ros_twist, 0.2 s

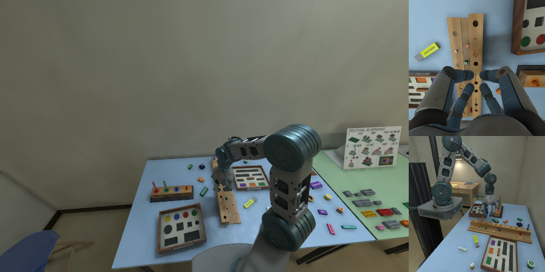R 443 30 888, 0 0 -100, 71 71 0, 24, tips 0 -22 157, 22 0 157, 0 22 157, -22 0 157. Base. Camera 26 157 1569, 79 -6 -61, -8 -100 0

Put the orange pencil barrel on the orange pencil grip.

twist: {linear: {x: -0.102, y: -0.007, z: -0.005}, angular: {x: 0.00, y: 0.00, z: 0.00}}
gripper: {position: 0.025}
thumb: {thumb_x: 0.000, thumb_y: 0.000, thumb_z: 0.000}
index: {index_x: 0.000, index_y: 0.000, index_z: 0.000}
middle: {middle_x: 0.000, middle_y: 0.000, middle_z: 0.000}
ring: {ring_x: 0.000, ring_y: 0.000, ring_z: 0.000}
cmd_vel: {linear: {x: 0.000, y: 0.000}, angular: {z: 0.00}}
